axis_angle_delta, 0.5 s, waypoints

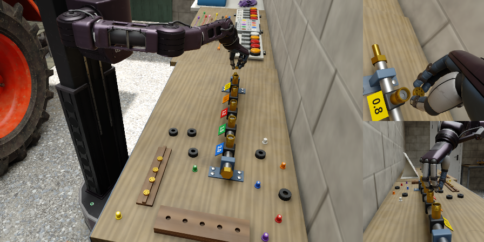R 485 275 996, -1 0 -100, 58 82 0, 12, tips 13 26 104, 20 50 106, 6 52 105, -8 35 50, -18 34 45. Base. Camera 783 -764 1495, -38 71 -60, 88 48 0

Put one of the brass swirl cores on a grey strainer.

position: 0.2 0.9 0.0; rotation: 0.23 -0.45 0.86 1.0; gripper: 0.0; thumb: 0.1 0.5 -0.1; index: -0.1 -0.4 -0.1; middle: 0.0 -0.3 -0.1; ring: 0.0 0.0 0.1; little: 0.0 0.0 0.1
